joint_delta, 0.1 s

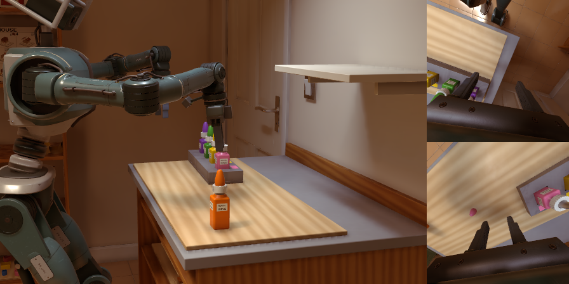R joints 87 34 -80 88 -98 94 -117, 532 -159 1011, 11 -1 -99, 17 98 1, 40. L joints 92 67 -78 123 -82 100 -107, 369 270 1049, 1 -1 -100, -28 96 -1, 80. Torso joints 415. Base. Camera 358 -1782 1320, 9 98 -18, 100 -10 0

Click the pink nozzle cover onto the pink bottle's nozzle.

R472555496490507488469500 B500500500
